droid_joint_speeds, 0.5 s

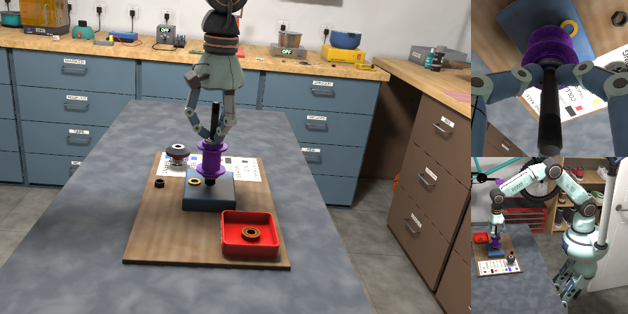R joints -10 35 82 -1 57 -116, 562 95 1004, 0 0 -100, -59 81 0, 15, tips 0 -15 145, 12 7 144, -15 8 145. Torso joints 304. Base. Camera 606 -622 1271, 0 92 -40, 99 4 9

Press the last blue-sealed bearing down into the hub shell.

[0.00, -0.06, -0.01, 0.00, 0.07, 0.00, 0.72, 0.000, -0.030, 0.003, 0.027, 0.015, 0.004, -0.026, 0.015, 0.004, 0.001, 0.000, 0.000, 0.000]
